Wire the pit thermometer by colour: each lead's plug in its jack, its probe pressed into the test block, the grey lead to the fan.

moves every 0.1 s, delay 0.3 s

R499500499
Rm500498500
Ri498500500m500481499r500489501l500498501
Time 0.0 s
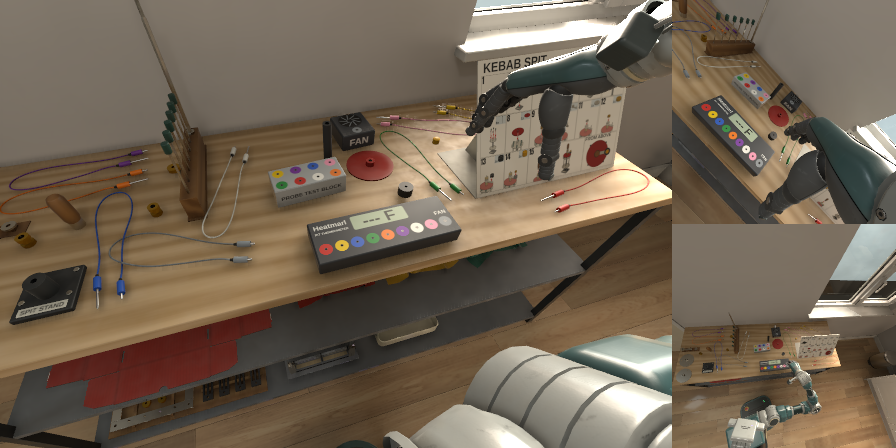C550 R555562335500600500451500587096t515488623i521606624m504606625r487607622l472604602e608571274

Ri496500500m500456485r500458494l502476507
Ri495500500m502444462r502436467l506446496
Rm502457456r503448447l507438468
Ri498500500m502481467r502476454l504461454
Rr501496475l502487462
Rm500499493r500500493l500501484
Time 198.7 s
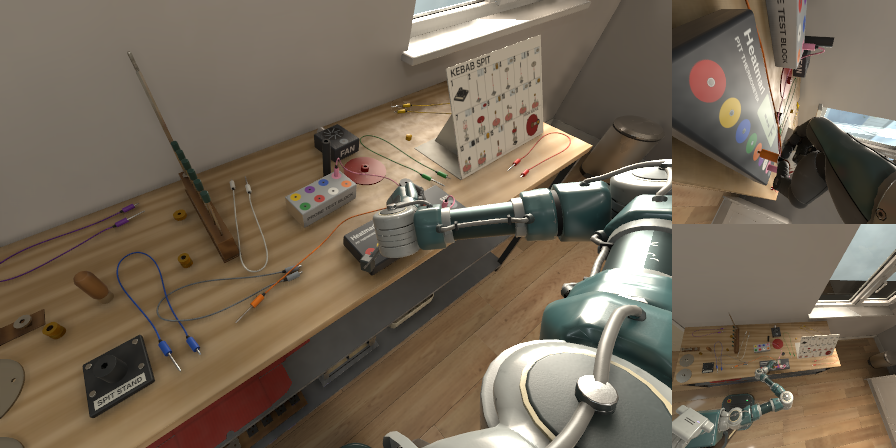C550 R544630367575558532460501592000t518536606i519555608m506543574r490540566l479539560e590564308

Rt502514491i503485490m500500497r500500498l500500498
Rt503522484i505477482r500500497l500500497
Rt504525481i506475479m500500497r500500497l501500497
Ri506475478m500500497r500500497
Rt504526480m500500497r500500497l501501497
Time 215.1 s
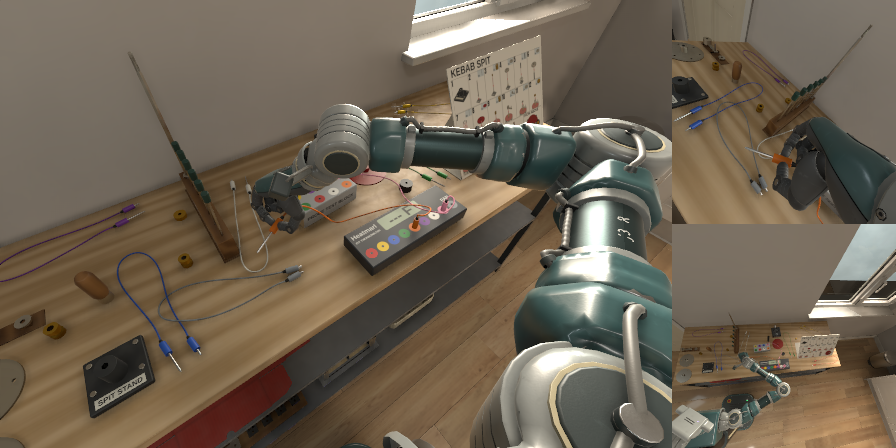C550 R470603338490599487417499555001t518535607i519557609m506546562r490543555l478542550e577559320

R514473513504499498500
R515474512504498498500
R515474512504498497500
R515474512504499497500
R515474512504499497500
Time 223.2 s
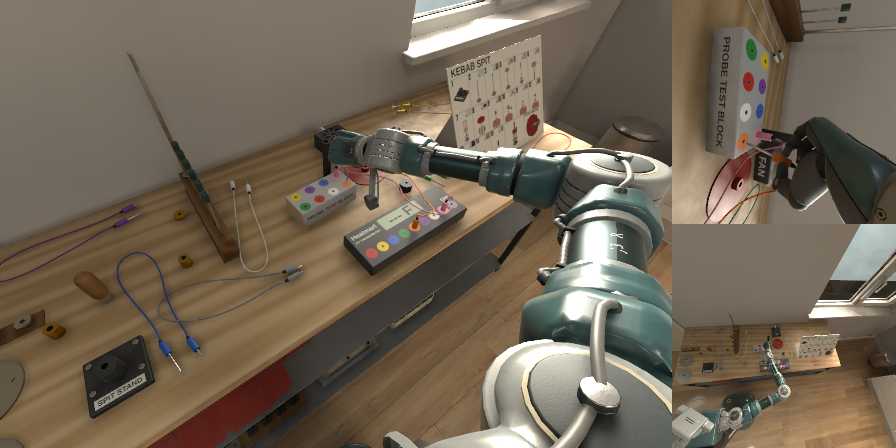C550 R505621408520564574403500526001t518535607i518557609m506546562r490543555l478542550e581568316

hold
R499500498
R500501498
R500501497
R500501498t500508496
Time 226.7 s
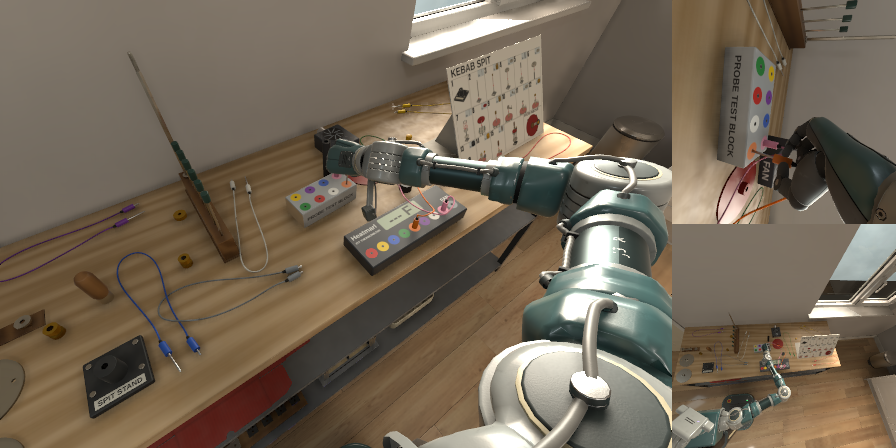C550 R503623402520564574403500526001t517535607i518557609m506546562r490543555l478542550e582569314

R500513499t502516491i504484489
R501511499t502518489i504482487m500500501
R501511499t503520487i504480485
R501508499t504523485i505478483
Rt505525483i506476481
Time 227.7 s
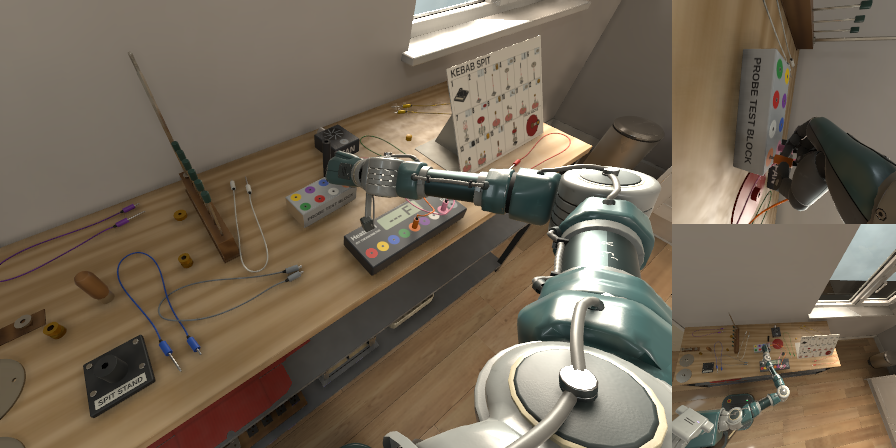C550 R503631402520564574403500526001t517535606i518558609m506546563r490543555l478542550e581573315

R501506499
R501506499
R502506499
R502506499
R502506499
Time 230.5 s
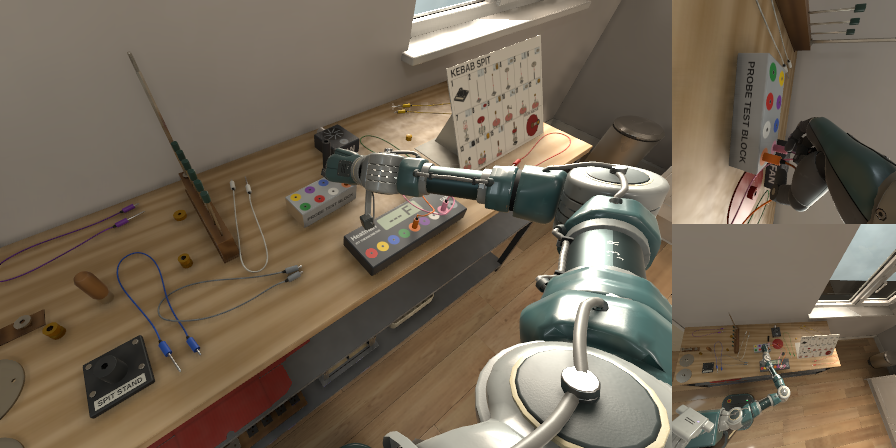C550 R502627400520565574403500526015t517526607i517569608m506543573r490541562l478539557e582571314

R484482461487491502500
R485488463488491501500r500500502
R486493468489492501500
R487496472489493501500
R487496472489493501500
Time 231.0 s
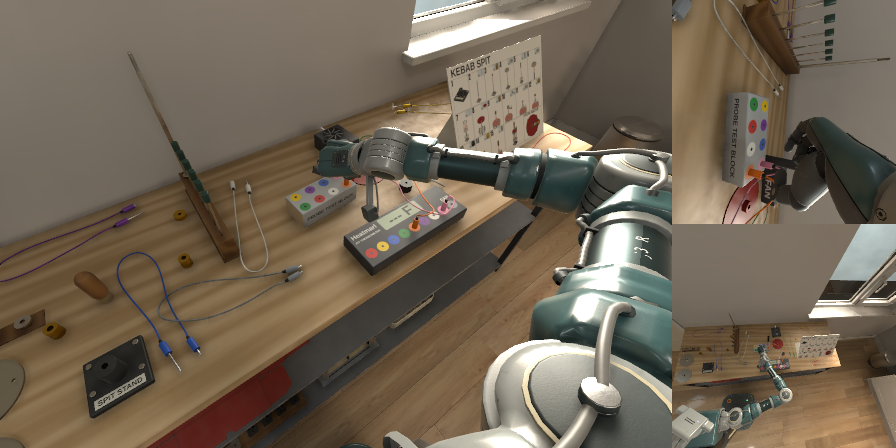C550 R497616387511575566401501517015t517526607i517568608m506543574r490541565l479539559e586564312

R487497472490492500500e499493502
R486498471490492500500e497495503
R486498471490492500500
R486499471489492500500
R486499472490492499500
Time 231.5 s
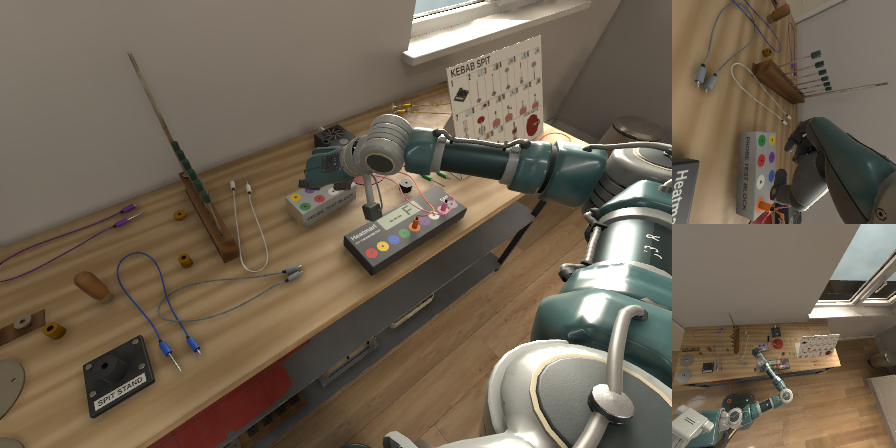C550 R490614372502585552400501503015t517526607i517568608m506543574r490541566l479539559e586562312

R485500472490492499500
R484500471490492499500
R485500471490492499500
R485500471490492498500
R485501472490492497500
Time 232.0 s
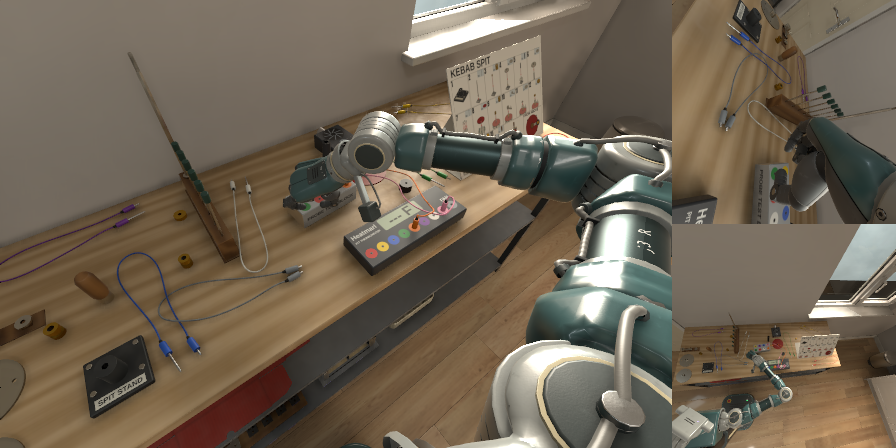C550 R482614358497593536401501488015t517526607i517568608m506543574r490541566l479539559e583562315

R484501472490492497500
R483501471490492497500
R477502464487489496500e478505514
R472504456485486495500e468506518
R467507454484485494500e459508520
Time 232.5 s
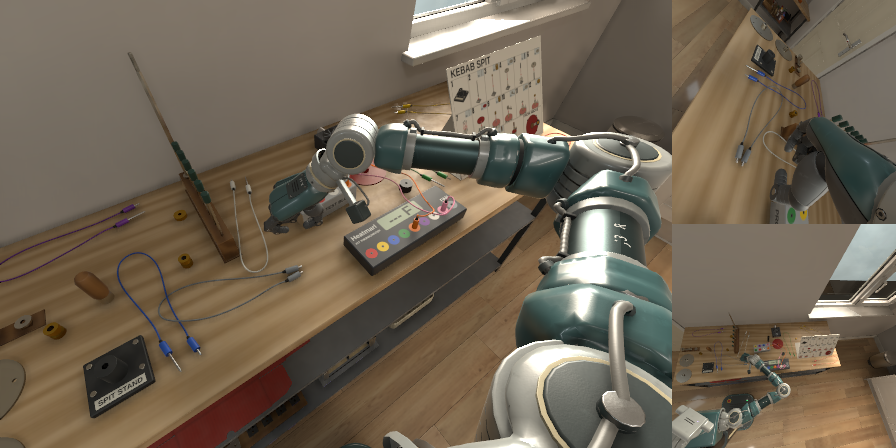C550 R475615343496598519403501474015t517526607i517568608m506543574r490541566l479539559e578564319

R466509458485486493500
R465510464486487493500
R464512469488487493500
R463514474489488493500
R463515478491489493500e444513506
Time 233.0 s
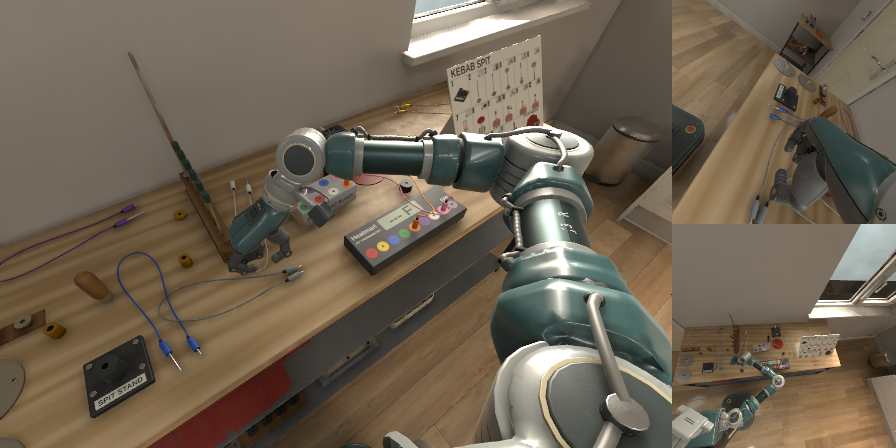C550 R460618321505600492413501451015t517526607i517568608m506543574r490541566l479539559e555569330

R466514482492490494500e446509503
R469513485494491495500
R475510488495493495500
R480508490496495496500
R486505492498497498500
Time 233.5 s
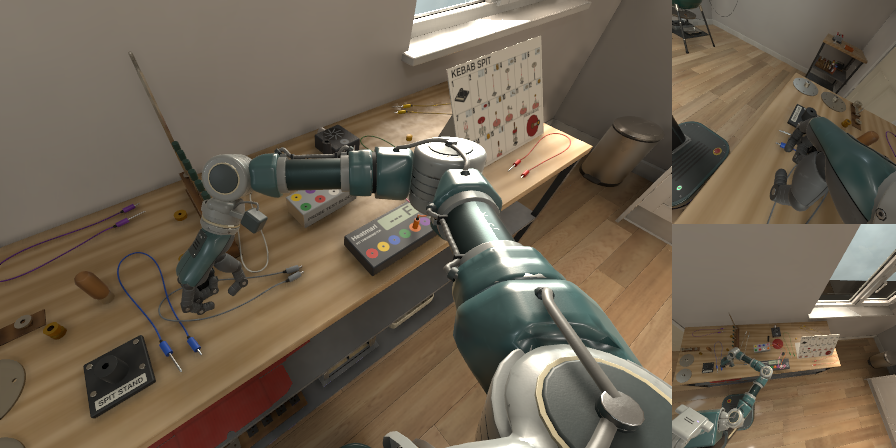C550 R444624310518596478423500436015t517526607i517568608m506543574r490541566l479539559e533574333

R491504494499498499500
hold
hold
R500500499500500500500
hold
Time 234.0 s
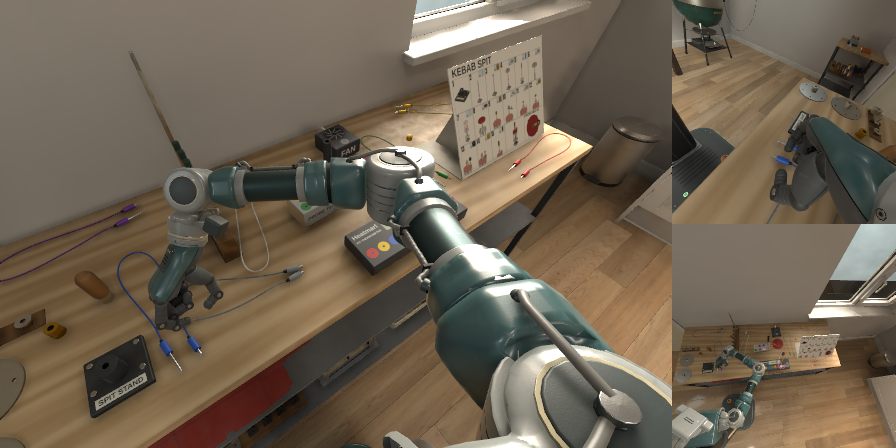C550 R435628306526593474429500429015t517526607i517568608m506543574r490541566l479539559e519577332

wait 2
R498503498
R496507497
R493514495500501500500
R490519494501502500500
R488524492501503500500
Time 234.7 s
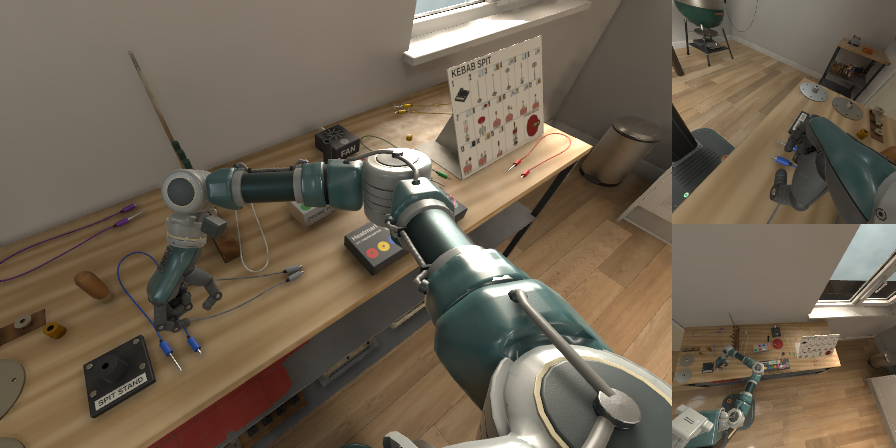C550 R434629306526593474429500429015t517526607i517568608m506543574r490541566l479539559e518578332

R487526491501503501500
R490525493e491511494
R493521494501502501500e493507496
R495514497
R498509497
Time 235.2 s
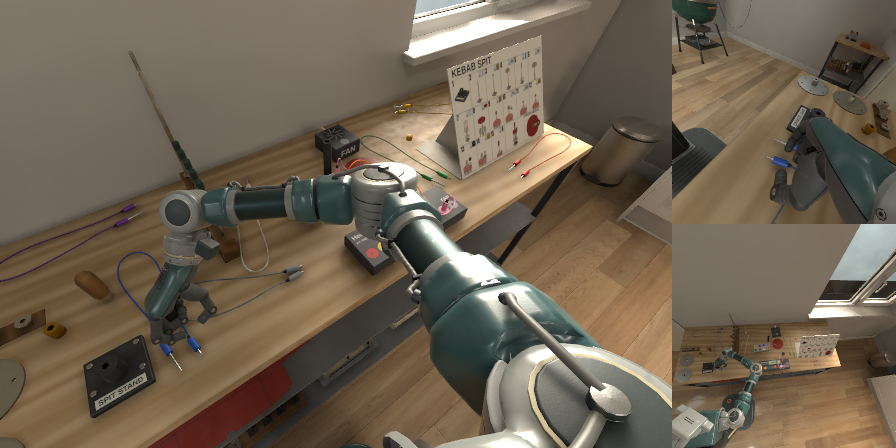C550 R429640303525593473427500432015t517526607i517568608m506543574r490541566l479539559e513584329

R499503499500500500500
R500501499
hold
hold
hold
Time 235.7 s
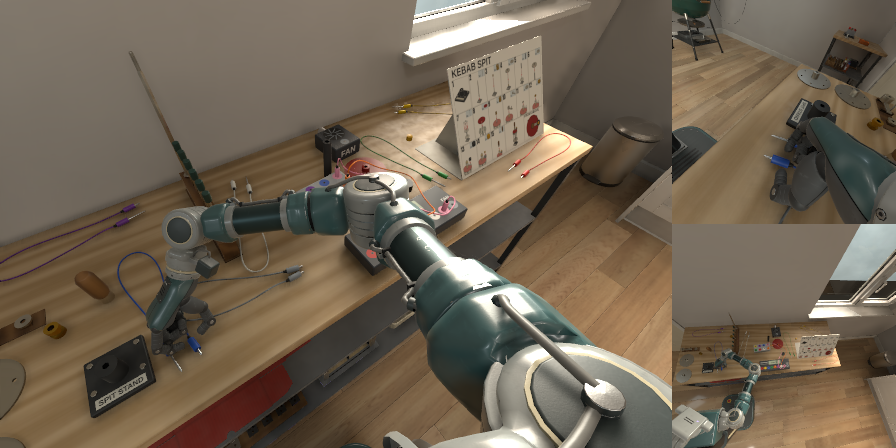C550 R428645302524593474426500433015t517526607i517568608m506543574r490541566l479539559e512585328

hold
R500500500
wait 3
R500501498
R500502498
R500503499
R500504499
R500506499
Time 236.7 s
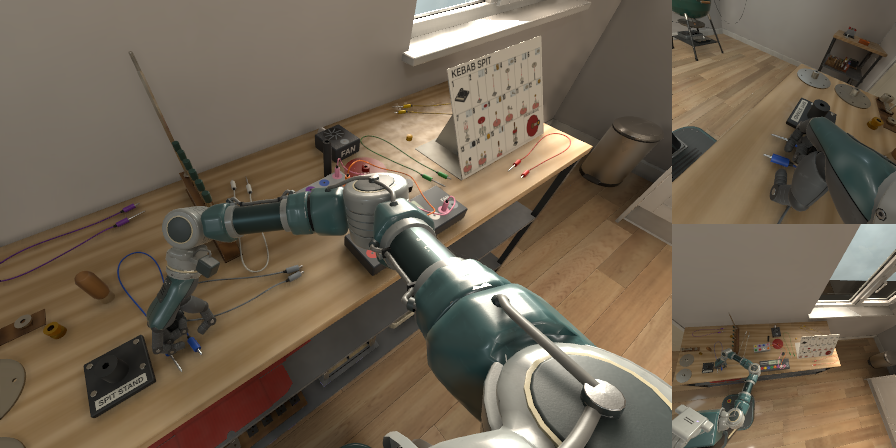C550 R428646302524593473426500433015t517526607i517568608m506543574r490541566l479539559e512585328

R500506498
R500506498
R500506498
R500506499
R500506499t501500500
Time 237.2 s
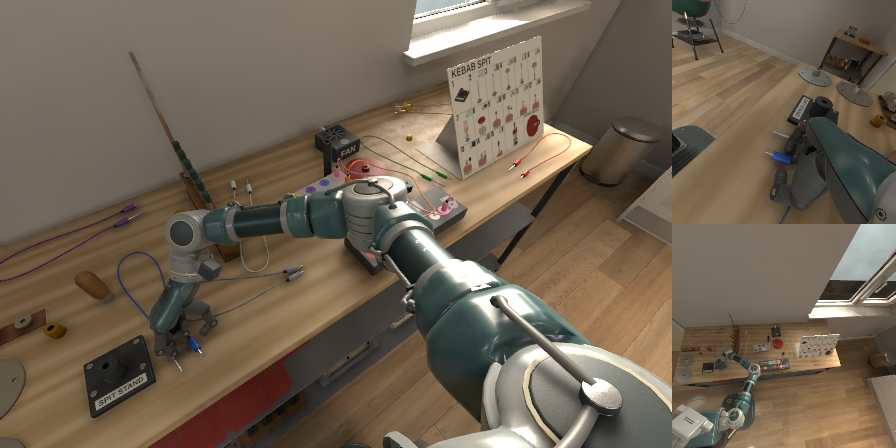C550 R428648302524593473426500433015t517526607i517568608m506543574r490541566l479539559e512587327

R500499499
Ri499501500
hold
hold
hold
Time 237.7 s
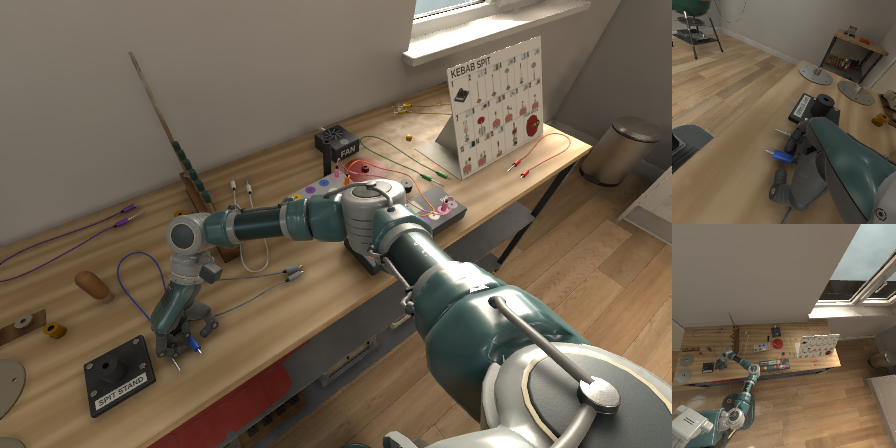C550 R427649302524593474426500433014t518526606i518567608m506543574r490541566l479539559e511588327

hold
R500500499
R500501499
hold
hold
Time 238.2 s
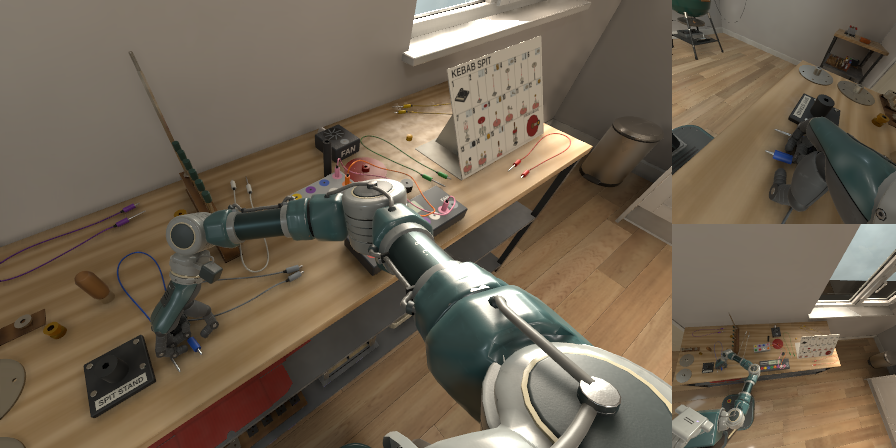C550 R428649302524593473426500433015t518526607i517568608m506543574r490541566l479539559e512587327

Rt500503500i500497500
Rt500505500i501495500
hold
Ri501495500
R500501499i500495500
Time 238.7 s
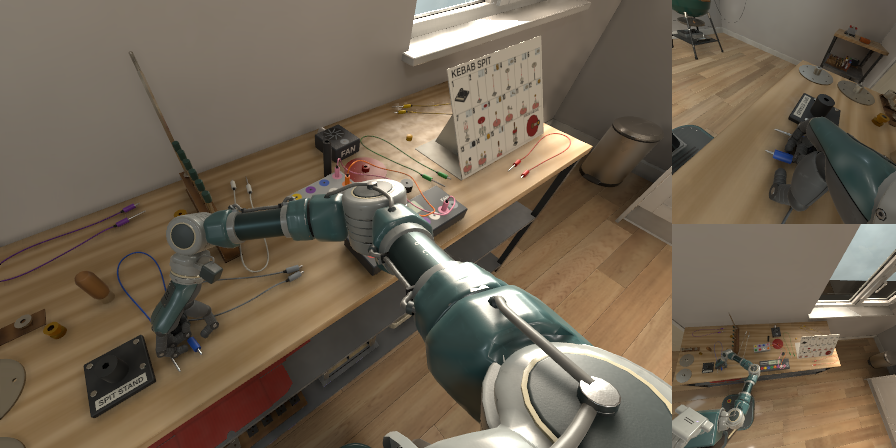C550 R428649302524593473426500433013t518527607i517567608m506543574r490541566l479539559e512588327

Rt499502500i500495500
Rt499502500i500495500
Rt500503500i501495500
Rt500504500i501495500
Rt500501499i500498499
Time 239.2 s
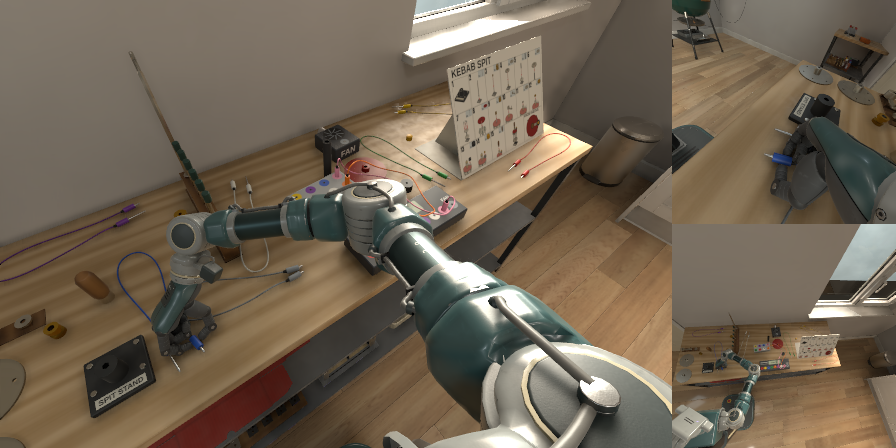C550 R428649302524593474426500433004t518532607i518559608m506543574r490541566l479539559e512588327

Rt500507496i501493496m500500498r500500498l500500498
R500500498t501513493i502489492m500500497r500500497
R500500499t502515492i503487492m500500497l501500497
Rt501510495i502490495m500500497r500500497
Rt500506498i501494498m500500497r499500497l501501497
Rm500500497
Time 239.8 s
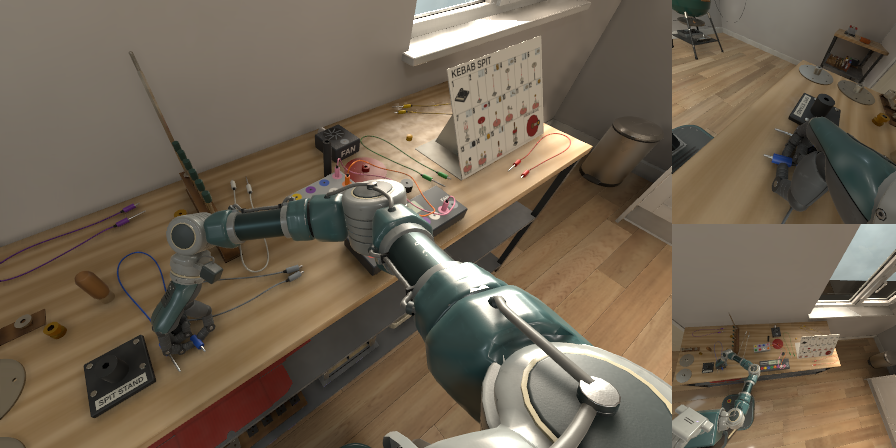C550 R428650302524593473426500433001t518534606i519556607m506543572r491541565l479539558e512588327

Rt500506497m500500497r500500497l500500498
Rm500500497l500500498
R500499498m500500497r500501497l500500498
R500498498
R501495497m500501497r500501498l500501499
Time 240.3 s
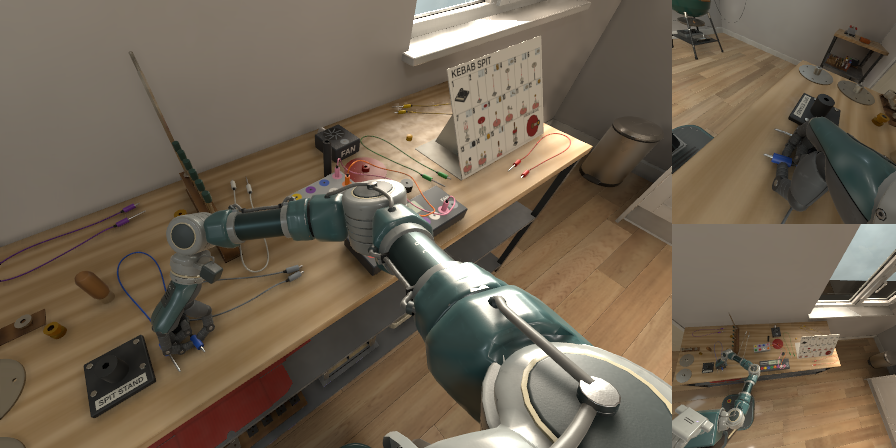C550 R428649302524593473426500433001t518534606i519556608m506543568r490540561l479540554e512588327

R502491496
R503485494500501501500r500501498l500501499
R504479493499502502500
R505472491498503502500
R506466491498504503500
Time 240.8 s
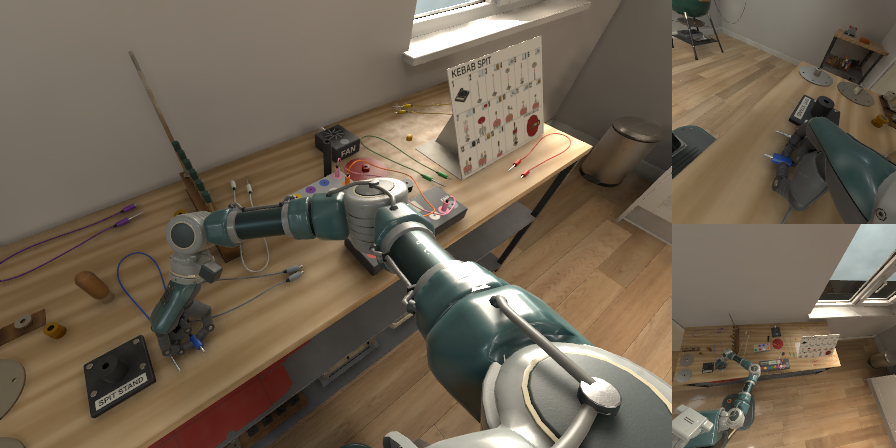C550 R428648301524593473426500433001t518534606i519556608m507544564r490541557l479540552e513587327

R507459489498506504500e521483509
R508453488497507505500
R507453489497507505500
R506460492497506505500t501507497i502492496r499501500l500501500
R504466494498506505500
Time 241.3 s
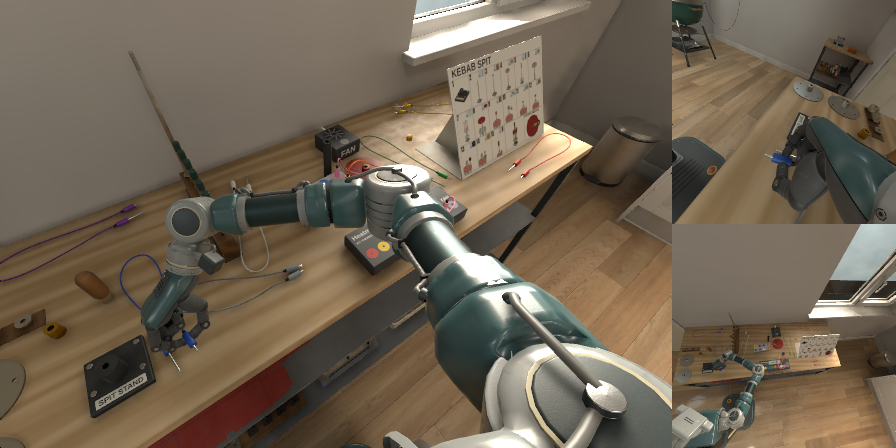C550 R431633297518594470422495438001t518534606i519556608m507544563r490542556l478541551e521582331

R503469494498506505500t500506497i501493496
R503469494498506504500e516488503
R504468495497506504500e514489502
R503467496498506505500e516488502
R503467496498506506500
